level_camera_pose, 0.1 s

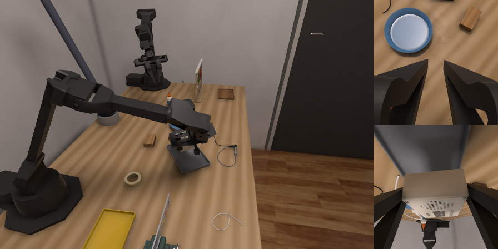R -11 470 594, -24 78 58, -92 1 -38, 56. L -148 361 916, 22 85 -47, -90 -1 -43, 16. Camera 558, -1 55 83, 100 2 0
R497618398476578558408501462056 L463590479522585453410499457016

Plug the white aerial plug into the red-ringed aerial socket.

R500623396475577559408500462046
